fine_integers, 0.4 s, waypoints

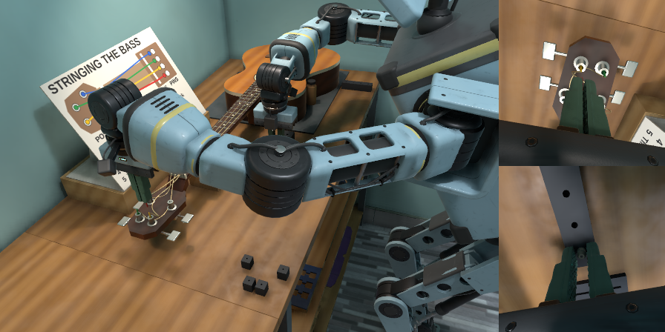R 481 33 37, 0 -1 -100, -100 0 0, 13. L 602 465 162, 1 -1 -100, 100 0 1, 2. Base. Camera 114 939 676, 37 -72 -59, -91 -40 -8
48142,3338,3658,22152,-22156,35,1267,60220,46458,16222,22138,22121,-27,172,0,0,0

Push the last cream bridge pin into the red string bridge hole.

48153,3327,4361,22192,-22066,9,11,60217,46464,16221,22140,22123,-24,0,-36,-28,-1
